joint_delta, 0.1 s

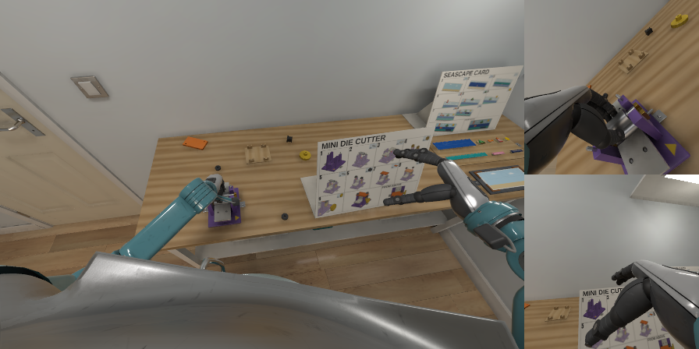R joints -20 24 24 144 56 -56 29, 368 -245 1210, 41 65 -64, 91 -22 35, 96, tips 15 -12 123, 21 106 124, 4 106 125. L joints 1 23 -28 112 -7 -76 51, 394 209 951, 0 -1 -100, -96 -26 0, 20, tips 16 -29 124, 23 -64 125, 6 -64 125. Torso joints 506. Base. Camera 92 11 1552, 57 9 -82, 15 -99 0

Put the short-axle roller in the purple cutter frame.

R500500500500501500500500 L497499499491498513502485t502479493i499509497m499513495 B500500500
